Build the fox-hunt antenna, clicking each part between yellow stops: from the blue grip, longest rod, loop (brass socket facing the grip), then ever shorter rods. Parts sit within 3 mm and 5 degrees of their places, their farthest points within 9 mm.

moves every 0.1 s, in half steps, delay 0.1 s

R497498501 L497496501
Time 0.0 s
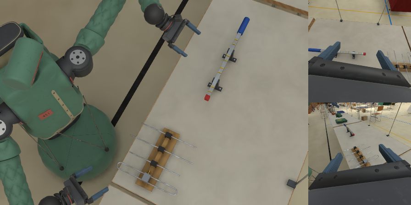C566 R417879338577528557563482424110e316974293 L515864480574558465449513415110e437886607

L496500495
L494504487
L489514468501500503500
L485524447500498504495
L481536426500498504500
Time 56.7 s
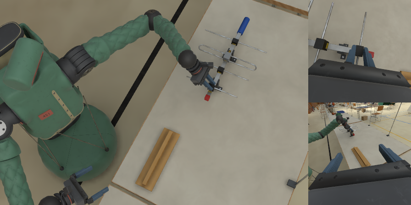C566 R417879338577528558563483424110e316973293 L540938464557577471455499411023e461953582

L497514498
L496514500
L497514501
L497516501
L499524502
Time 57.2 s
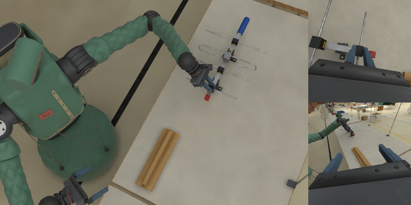C566 R417879338577528558563483424110e316973293 L540942464558576471455500411023e459956582

L500530500
L498532499
hold
hold
hold
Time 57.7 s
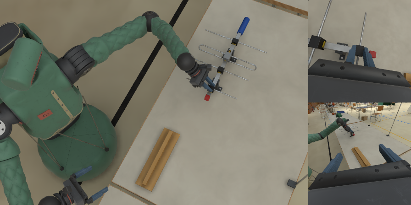C566 R417879337577528558563483424110e317973293 L540943464559575470455500411023e458957582

hold
L499518502
L499508502
L498500499
L498494499e513476501
Le511478502
hold
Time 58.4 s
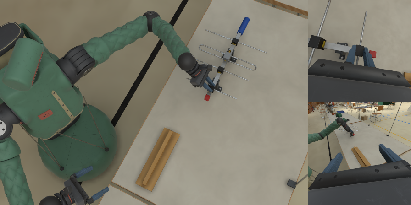C566 R418879338577528558563483424110e317973293 L540943464558576471455500411023e459956582

hold
hold
L499494502500500500522
hold
L499496502
hold
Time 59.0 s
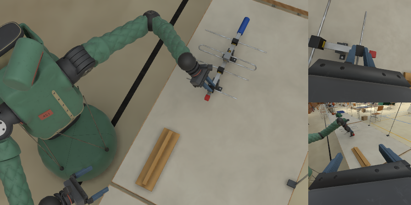C566 R417879337577528558563483424110e316973293 L540942464557576471455500411035e459955582

hold
hold
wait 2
L496492500
L495484501
L488468505500500500510
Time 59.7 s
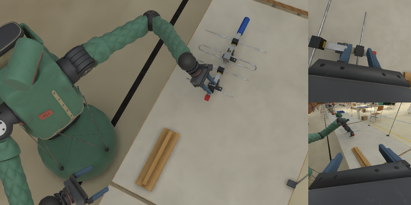C566 R417879338577528558563483424110e316973293 L540942464557577471455500411045e459955582

L479446509
L466430515500500500538
L455420522
L444422528500500500530
L438426531
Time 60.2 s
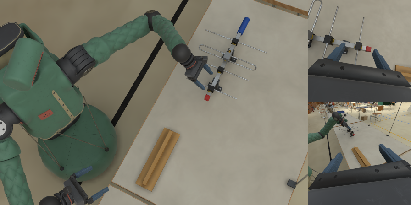C566 R417879338577528558563483424110e316973293 L530925469557576471455500411104e461954581

L438436531502500501506
L444448528
L456462520
L471476513
L484486507
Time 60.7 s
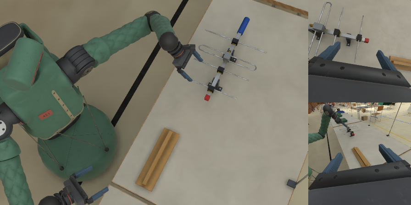C566 R417879338577528558563483424110e316973293 L518913475557577471455500411110e461955581

hold
hold
hold
hold
hold
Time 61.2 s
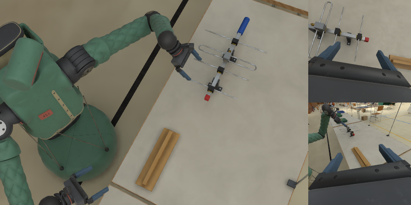C566 R417879338577528558563483424110e316973293 L518912476557577471455500411110e461954581

hold
hold
hold
hold
hold
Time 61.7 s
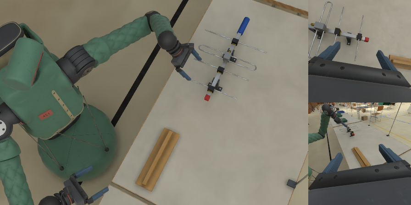C566 R417879338577528558563483424110e316973293 L518912475557577471455500411110e461954581

done
